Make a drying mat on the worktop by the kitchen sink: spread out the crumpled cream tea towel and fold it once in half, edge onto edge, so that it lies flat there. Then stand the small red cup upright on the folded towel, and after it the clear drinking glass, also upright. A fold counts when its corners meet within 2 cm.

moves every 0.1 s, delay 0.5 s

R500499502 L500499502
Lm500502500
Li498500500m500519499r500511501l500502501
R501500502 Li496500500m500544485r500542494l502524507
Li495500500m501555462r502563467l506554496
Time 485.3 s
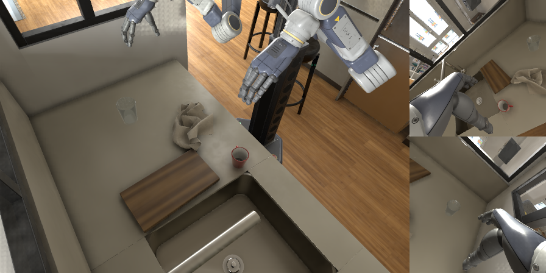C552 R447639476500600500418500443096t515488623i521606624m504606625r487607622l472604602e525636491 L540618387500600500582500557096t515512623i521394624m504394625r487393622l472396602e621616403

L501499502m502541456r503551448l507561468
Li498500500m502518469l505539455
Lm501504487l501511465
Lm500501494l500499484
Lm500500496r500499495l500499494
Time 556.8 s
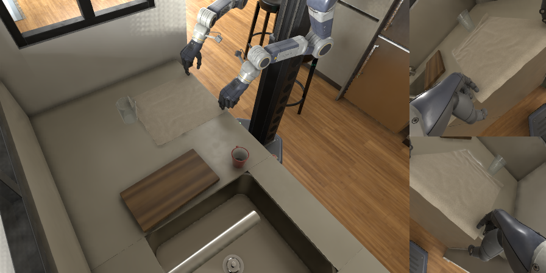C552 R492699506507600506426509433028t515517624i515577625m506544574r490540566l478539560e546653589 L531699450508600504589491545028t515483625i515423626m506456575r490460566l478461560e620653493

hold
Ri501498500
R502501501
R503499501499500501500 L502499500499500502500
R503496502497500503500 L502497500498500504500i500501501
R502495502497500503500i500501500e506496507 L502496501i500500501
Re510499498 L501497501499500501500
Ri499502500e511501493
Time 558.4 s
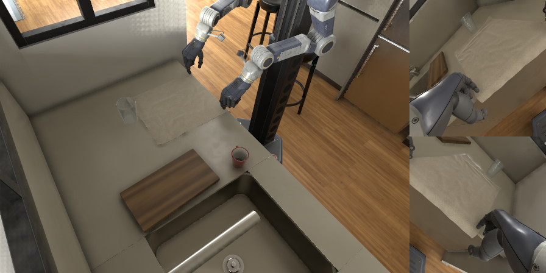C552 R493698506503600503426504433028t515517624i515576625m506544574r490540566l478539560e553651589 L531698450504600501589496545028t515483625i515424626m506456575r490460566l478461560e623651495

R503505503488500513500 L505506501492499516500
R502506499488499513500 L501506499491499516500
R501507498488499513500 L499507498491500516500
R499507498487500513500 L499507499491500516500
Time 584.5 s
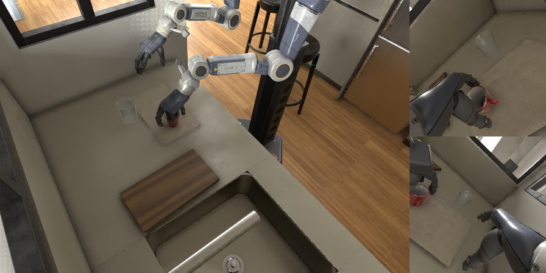C552 R449674478484598486428479434096t515488623i523606624m506606625r490540566l479540560e532658549 L472694426500600500585500552083t516502625i524404626m506404626r490460565l479461558e572651455

hold
hold
hold
hold
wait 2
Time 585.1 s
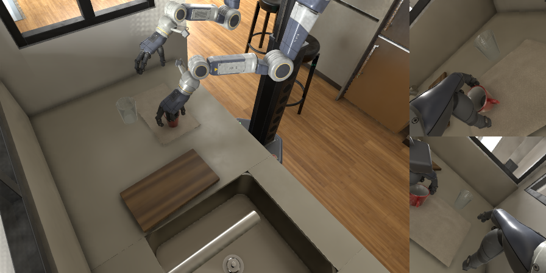C552 R449674478484598486428479434096t515488623i523606624m506606625r490540566l479540560e532658549 L473694426500600500585500552083t516502625i524404626m506404626r490460566l478461559e572652455

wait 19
L501496500
L501491500
L501484500
L502478500
L504472499
R500499499 L508470497
R498498494500499500500e497498489 L518473491500499501500
R494496486 L529478486499499501500
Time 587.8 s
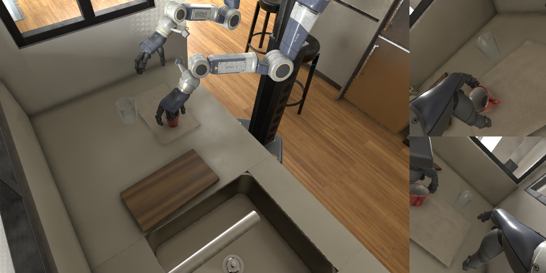C552 R449674478484598486428479434096t515488623i523606624m506606625r490540566l479540560e532658549 L473690426500600500585500552083t516502625i524404626m506404626r490460566l478461559e572651454

R490494473500498499500 L538483481499499502500
R484492463500497500500 L541486479499499502500
R480491456500497500500 L542487478498498502500
R479491453500497500500 L542487479498498502500
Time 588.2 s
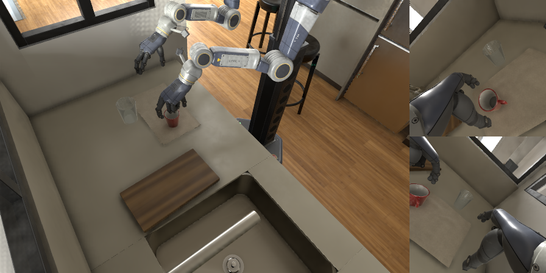C552 R448674477484598486428479434096t515488623i523606624m506606625r490540566l479540560e532657547 L476678424499600500585501553083t516502625i524404626m506404626r490460566l478461559e572651453

R479493453499496500500 L541488480
R480496453499496501500 L537488482499499501500
R481500455499497501500 L528491487499499501500
R483502459500497501500 L519494492499499501500
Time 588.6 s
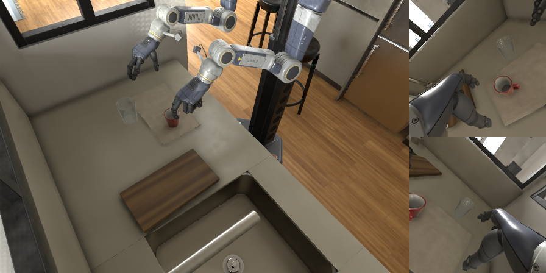C552 R442671462486598486431480431096t515488623i523606624m506606625r490540566l479540560e523652534 L494671415496600497584505555083t516502625i524404626m506404626r490460566l478461559e583655457

R488502470 L509497497
R492501481499499500500 L503498500
R497501492
R500499499
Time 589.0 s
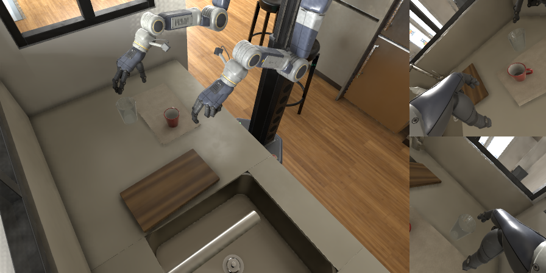C552 R432670439487598485435480427096t515488623i523606624m506606625r490540566l479540560e512641520 L510666406493600495582508556083t516502625i524404626m506404626r490460566l478461559e589657461

hold
hold
hold
hold
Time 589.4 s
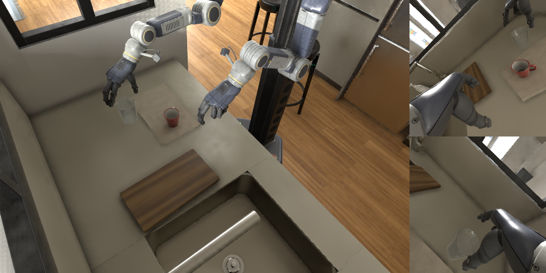C552 R428671431488598485436480425096t515488623i523606624m506606625r490540566l479540560e506633514 L511666405493600495582508556083t516502625i524404626m506404626r490460566l478461559e590657461

L499500501
hold
hold
hold
hold
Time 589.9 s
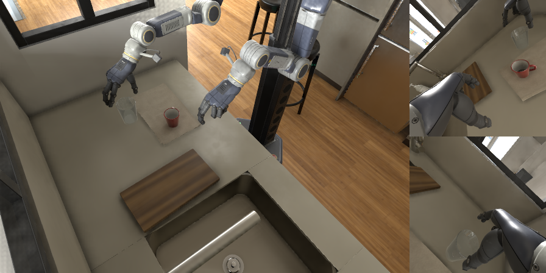C552 R429671431487598484436480426096t515488623i523606624m506606625r490540566l479540560e506633514 L511666406493600495582508556083t516502625i524404626m506404626r490460566l478461559e590657461

R502504502
R502510502
R503518502
R503523503t500506502i500494501m500496500
R502524502m500495500
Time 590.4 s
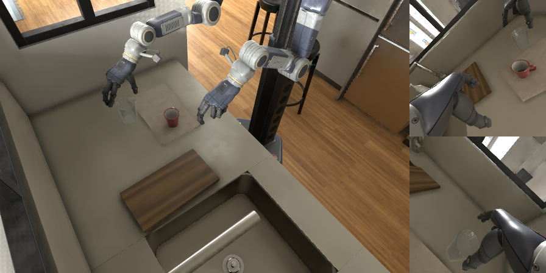C552 R429671431487598484436480426096t515488623i523606624m506606625r490540566l479540560e506633514 L511666406493600495582508556083t516502625i524404626m506404626r490460566l478461559e590657461

R501520501
R501514501t500505501i500499501m501500500
R501509502t500501500i501500500m500498500
Rt500499500
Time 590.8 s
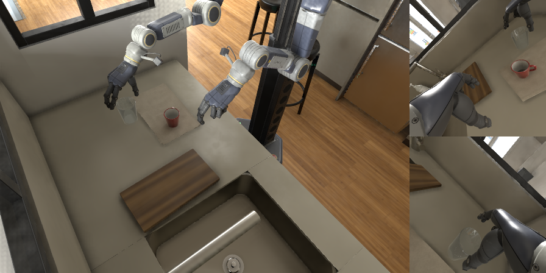C552 R429677431487598484436480426096t515488623i523606624m506606625r490540566l479540560e506634515 L511666406493600495582508556083t516502625i524404626m506404626r490460566l478461559e590657461

hold
R501499501i500501500
hold
Rt500503500i500495500m500496500
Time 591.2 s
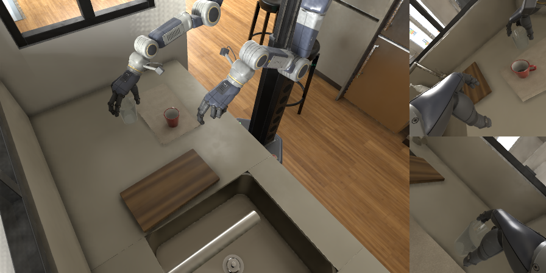C552 R429685431487598484436480426092t515495625i523601626m507602625r490540566l479540560e506634515 L511666406493600495582508556083t516502625i524404626m506404626r490460566l478461559e590657461

Rt500511500i500488500m500488500
Ri500489500m500488500
Rt500509500i500489500m500488500
Rt500510500i500490500m500494500
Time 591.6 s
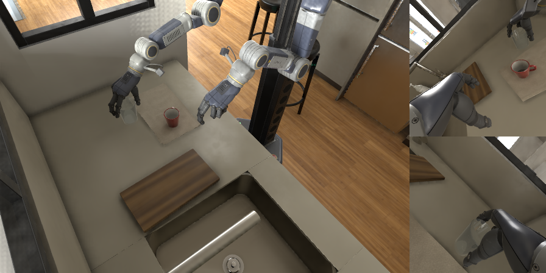C552 R430686431487598484436480426093t515493625i524601625m506600625r490540566l479540560e506634515 L511666406493600495582508556083t516502625i524404626m506404626r490460566l478461559e590657461

Rt500509500i500501500m500495500
Rt500501500i499501500m500498500
Rt500507500i499497500m500495499r500501498l500500498
Rt501514500i499490500m500492499r500500497
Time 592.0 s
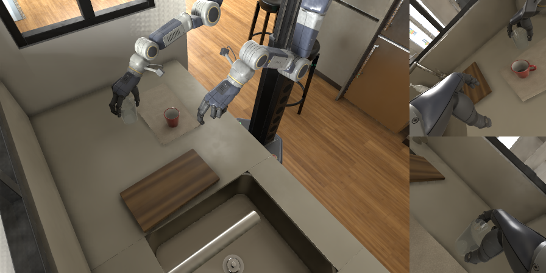C552 R430686431487598484436480426071t515503625i524589626m506589625r490540566l479540560e506634515 L511666406493600495582508556083t516502625i524404626m506404626r490460566l478461559e590657461

Rt501516499m500491498r500500497l501500497
Rt501518499i500492500m500490499r500500497
Rr500500497l501500498
Rt500518499r500500497l500500498
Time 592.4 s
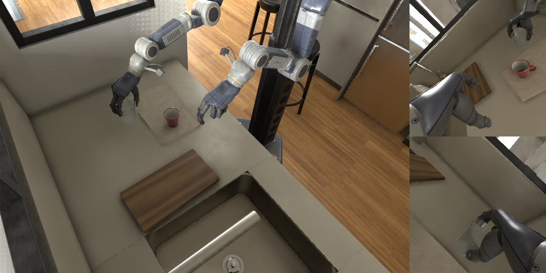C552 R430686431487598484436480426066t515506625i524587626m506586626r490540566l479540559e506634515 L511666406493600495582508556083t516502625i524404626m506404626r490460566l478461559e590657461

R501496502r500500497l500500498
R501492502
R500486501m500491498r500501497l500501498
R501482501
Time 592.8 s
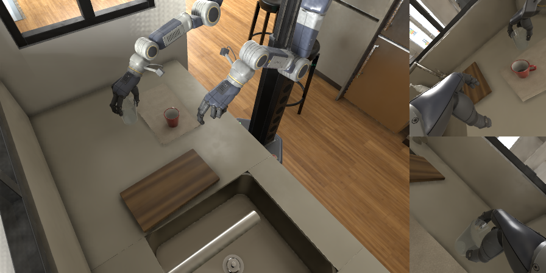C552 R430686431487598484436480426062t515507625i524583626m506584625r490540562l479540556e506634515 L511666406493600495582508556083t516502625i524404626m506404626r490460566l478461559e590657461

R501483501
R501488502r499501498l500501498
hold
R501498501
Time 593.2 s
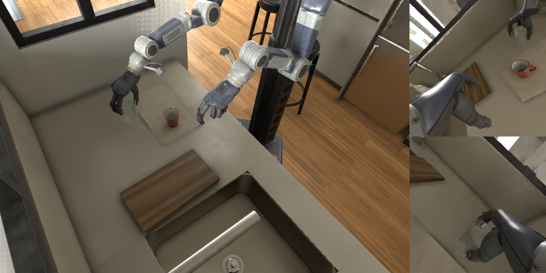C552 R429683431487598484436480426062t515506625i524583626m506584625r490540559l479540554e506635515 L511666406493600495582508556083t516502625i524404626m506404626r490460566l478461559e590657461

R501499501r500502499
hold
hold
hold
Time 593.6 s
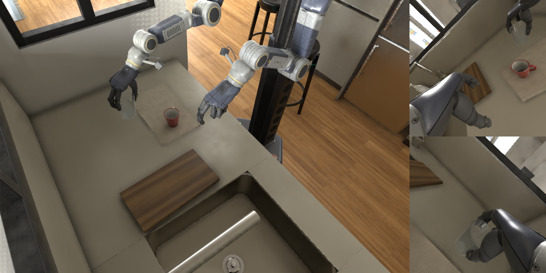C552 R429678431487598484436480426062t515506625i524583626m506584625r490541556l478541551e507635515 L511666406493600495582508556083t516502625i524404626m506404626r490460566l478461559e590657461

R507498508
R513498517
R522499527
R528498536
R532499540
R532500540
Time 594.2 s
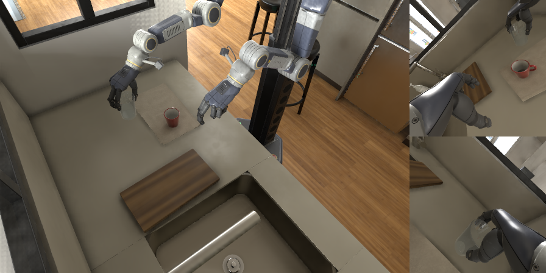C552 R430678431487598484436480426062t515506625i524583626m506584625r490543556l478542551e508636516 L511666406493600495582508556083t516502625i524404626m506404626r490460566l478461559e590657461

R527505533
R519510525
R511514515
R505514506
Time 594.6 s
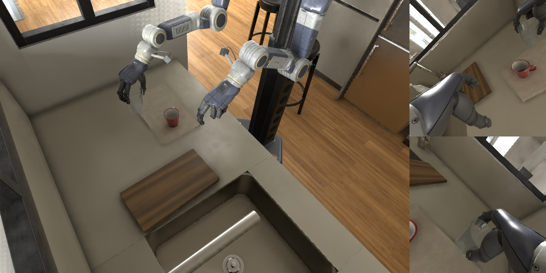C552 R440678444487598484436479426062t515506625i524583626m506584625r490543556l478542551e519649528 L511666406493600495582508556083t516502625i524404626m506404626r490460566l478461559e590657461

R502510502
R501505501
hold
R501500502t501514499i499495499m500494499
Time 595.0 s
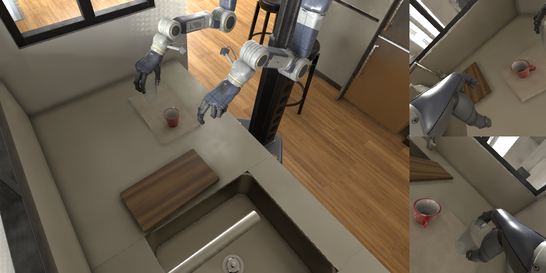C552 R450681457487598484436479426062t515506625i524583626m506584625r490543556l478542551e527655539 L511666406493600495582508556083t516502625i524404626m506404626r490460566l478461559e590657461

Rt500505500i500498500m500498500
Rt500499500i500501500m500501500
Rt500498500i500502500m500502500
Rt500497500i500503500m500503500
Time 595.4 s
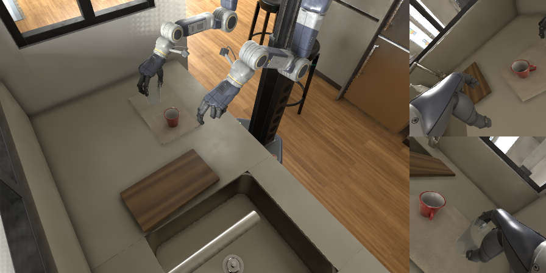C552 R451685457487598484436480426062t515506625i524583626m506584625r490543556l478542551e527655540 L511666406493600495582508556083t516502625i524404626m506404626r490460566l478461559e590657461

Rt500496500i500504500m500504500
Rt500488500i500515500m500514500r500498504l500500503
Rt500487499i500517500m500516500r500499504l500499503
Rt500492499r500498507l501498506
Rl500499503
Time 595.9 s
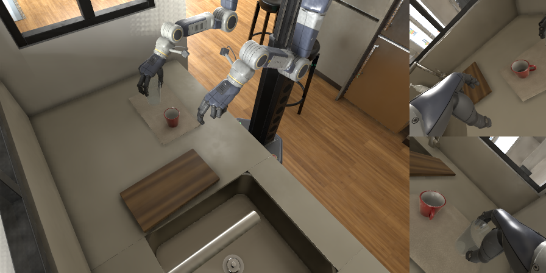C552 R451685457487598484436480426067t515504625i524585625m506586625r490543556l478542551e527655540 L511666406493600495582508556083t516502625i524404626m506404626r490460566l478461559e590657461

Rr500500504l500500503
Rr500500502l500500502
Rr500500502
hold
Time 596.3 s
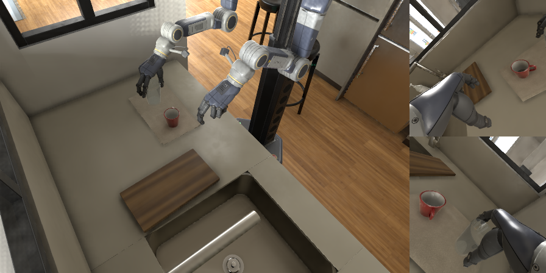C552 R451685458487598484436480426096t515491624i524603625m506602626r490541560l478540555e527655540 L511666406493600495582508556083t516502625i524404626m506404626r490460566l478461559e590657461

Rr500500502l501500501
R501499501
R501495501
R501490501l500499501e501498495
R501482500
R501475501
R502468506
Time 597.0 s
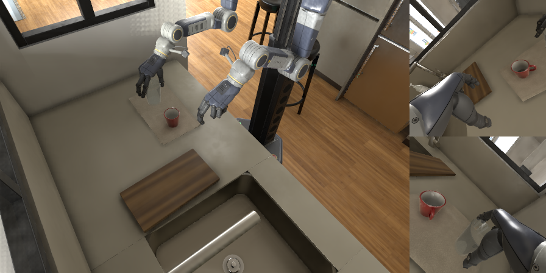C552 R451685458487598484436480426096t515491624i524603625m506603625r490541566l479540559e527655540 L511666406493600495582508556083t516502625i524404626m506404626r490460566l478461559e590657461

R505465513500501500500
R509467524500503500500
R513471534500504500500
R515474540500504500500
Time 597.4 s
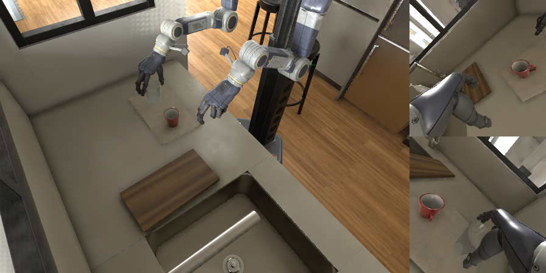C552 R451678457487598484436480426096t515491624i524603625m506603625r490541566l479539560e527654538 L511666406493600495582508556083t516502625i524404626m506404626r490460566l478461559e590657461

R515477540500504500500
R512482531500503500500
R508488520501502499500
R504495510501501499500
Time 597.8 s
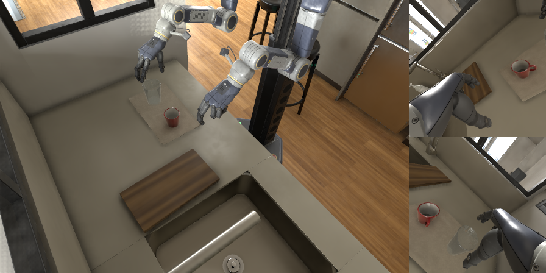C552 R454664467486598484434479428096t515491624i524603625m506603625r490541566l479539560e529655541 L511666406493600495582508556083t516502625i524404626m506404626r490460566l478461559e590657461

hold
R500499501
hold
hold
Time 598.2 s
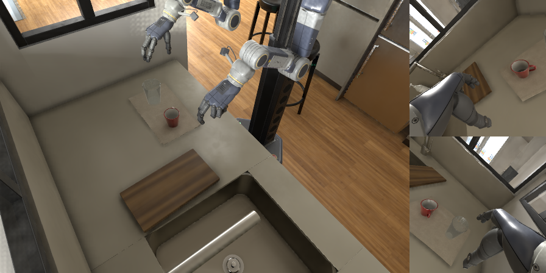C552 R459656480485598485431479431096t515490624i524603625m506603625r490541566l479539560e532657547 L511666406493600495582508556083t516502625i524404626m506404626r490460566l478461559e590657461

hold
R501500501
hold
hold
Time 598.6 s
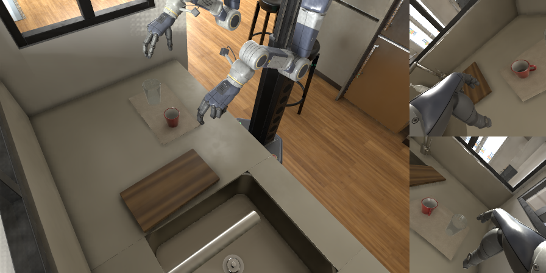C552 R459656481486598485430480431096t515490624i524603625m506603625r490541566l479539560e532657547 L511666406493600495582508556083t516502625i524404626m506404626r490460566l478461559e590657461

hold
hold
hold
hold
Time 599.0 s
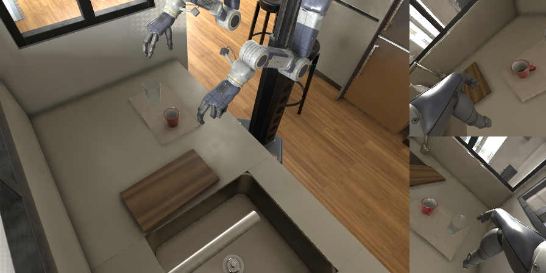C552 R459656481486598485430480431096t515490624i524603625m506603625r490541566l479539560e532657547 L511666406493600495582508556083t516502625i524404626m506404626r490460566l478461559e590657461

hold
hold
hold
hold
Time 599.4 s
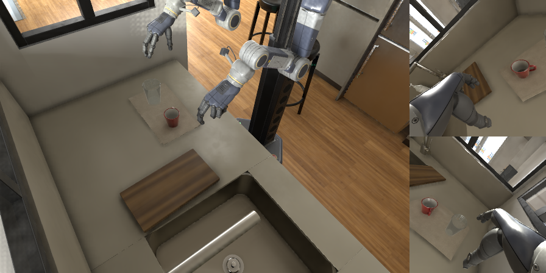C552 R459656481486598485430480431096t515490624i524603625m506603625r490541566l479539560e532657547 L511666406493600495582508556083t516502625i524404626m506404626r490460566l478461559e590657461

done
